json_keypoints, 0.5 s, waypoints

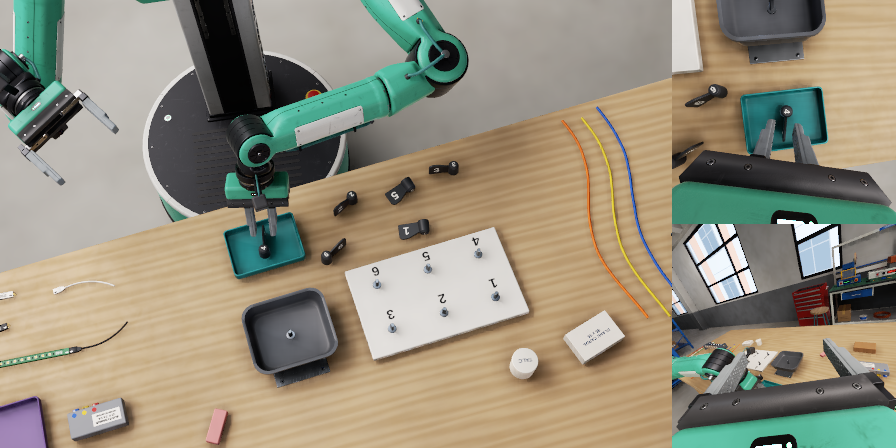R 550 -187 329, 77 63 -7, 62 -77 -10, 110. L 606 69 59, 37 -5 -93, -14 -99 0, 26. Camera 1344 182 1599, -43 1 -90, 14 99 -5
{"right": {"points": [457.7, -262.4, 337.4, 509.8, -136.2, 335.1, 591.0, -237.0, 322.5]}, "left": {"points": [561.4, 75.5, 170.0, 602.5, 46.6, 58.6, 608.7, 92.2, 58.6]}}

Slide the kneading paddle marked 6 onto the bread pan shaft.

{"right": {"points": [457.5, -261.4, 337.5, 509.5, -135.3, 335.2, 590.7, -236.0, 322.8]}, "left": {"points": [592.2, 185.2, 196.2, 613.0, 140.1, 84.5, 641.2, 176.5, 84.5]}}
